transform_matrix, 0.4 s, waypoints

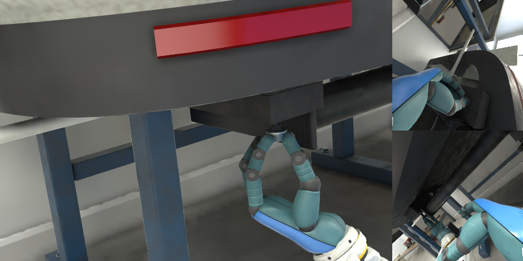R 346 46 97, 12 99 0, 99 -12 0, 96, tips 15 -12 123, 21 106 124, 4 106 125. L 450 246 170, -1 0 100, -82 -57 -1, 6, tips 15 -36 123, 23 -58 125, 5 -57 123. Base. Camera 8 667 363, 79 -56 -27, -60 -80 -11
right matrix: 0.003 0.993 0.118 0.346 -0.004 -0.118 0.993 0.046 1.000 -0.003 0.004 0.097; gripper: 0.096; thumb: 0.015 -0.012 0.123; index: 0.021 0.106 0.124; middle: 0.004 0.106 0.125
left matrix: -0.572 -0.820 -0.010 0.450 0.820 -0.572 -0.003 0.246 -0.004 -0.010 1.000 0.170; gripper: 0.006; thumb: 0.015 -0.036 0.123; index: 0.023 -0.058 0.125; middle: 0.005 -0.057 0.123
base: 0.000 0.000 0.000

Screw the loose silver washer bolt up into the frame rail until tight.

right matrix: 0.003 0.993 0.118 0.346 -0.004 -0.118 0.993 0.046 1.000 -0.004 0.004 0.098; index: 0.021 0.106 0.125
left matrix: -0.981 -0.196 -0.005 0.451 0.196 -0.981 0.000 0.246 -0.005 -0.001 1.000 0.170; gripper: 0.000; thumb: 0.016 -0.038 0.122; index: 0.024 -0.056 0.125; middle: 0.005 -0.056 0.122
